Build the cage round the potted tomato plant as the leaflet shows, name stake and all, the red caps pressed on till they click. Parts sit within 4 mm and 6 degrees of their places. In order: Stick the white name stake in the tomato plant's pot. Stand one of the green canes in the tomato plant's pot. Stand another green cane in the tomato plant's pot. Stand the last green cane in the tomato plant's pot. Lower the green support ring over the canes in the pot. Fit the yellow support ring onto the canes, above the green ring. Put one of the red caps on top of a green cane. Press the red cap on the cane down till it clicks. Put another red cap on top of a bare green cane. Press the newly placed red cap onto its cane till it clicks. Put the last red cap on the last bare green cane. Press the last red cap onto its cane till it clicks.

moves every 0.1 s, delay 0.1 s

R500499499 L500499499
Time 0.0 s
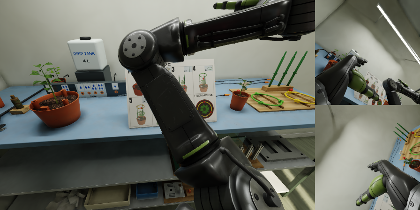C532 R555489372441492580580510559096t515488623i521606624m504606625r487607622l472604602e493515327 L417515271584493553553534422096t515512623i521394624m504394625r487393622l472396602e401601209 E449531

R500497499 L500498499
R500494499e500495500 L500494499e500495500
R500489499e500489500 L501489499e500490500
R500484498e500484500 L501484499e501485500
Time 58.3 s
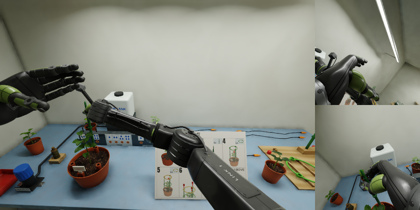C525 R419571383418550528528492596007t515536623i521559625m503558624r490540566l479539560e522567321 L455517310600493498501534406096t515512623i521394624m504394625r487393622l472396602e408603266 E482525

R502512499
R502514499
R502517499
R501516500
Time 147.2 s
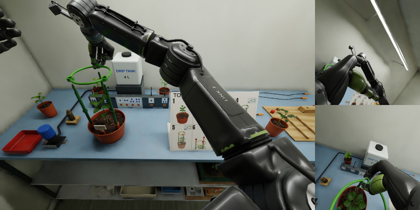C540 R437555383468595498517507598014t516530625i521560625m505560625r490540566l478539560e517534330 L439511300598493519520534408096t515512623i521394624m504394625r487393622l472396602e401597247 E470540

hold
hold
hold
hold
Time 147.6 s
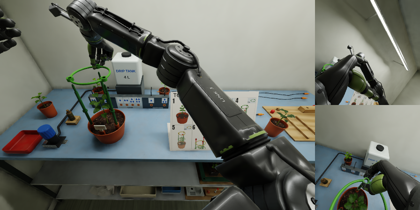C540 R436555384467595499517507598014t516530625i521560625m505560625r490540566l478539560e514534329 L439511300598493519520534408096t515512623i521394624m504394625r487393622l472396602e401597248 E470540

hold
R502499499
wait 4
R500502499
R499505500499501500500
R499508500
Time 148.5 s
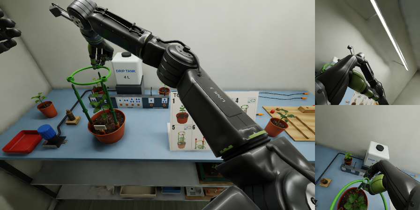C540 R436556384467595499517507598014t516530625i521560625m505560625r490540566l478539560e515534330 L439511300598493519520534408096t515512623i521394624m504394625r487393622l472396602e401597248 E470540

R499510500499501500500
R501511500
R502512499
R502512499
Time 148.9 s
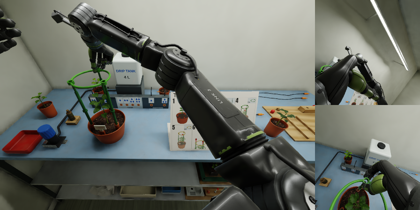C540 R435560384468595498519509598014t516530625i521560625m505560625r490540566l478539560e514537330 L439511300598493519520534408096t515512623i521394624m504394625r487393622l472396602e401597248 E470540

R501513499
R501514499
R501514499
R502510499
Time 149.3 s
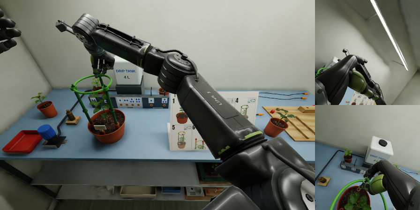C540 R435567384468595498519509598014t516530625i521560625m505560625r490540566l478539560e515540331 L439511300598493519520534408096t515512623i521394624m504394625r487393622l472396602e401597248 E470540

R502507499
R502503499
hold
hold
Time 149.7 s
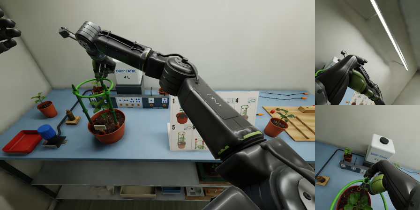C540 R436571384468595498519508598014t516530625i521560625m505560625r490540566l478539560e516543332 L439511300598493519520534408096t515512623i521394624m504394625r487393622l472396602e401597247 E470540

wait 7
R501505499e499500500
R501512499
R501520499
R502527499
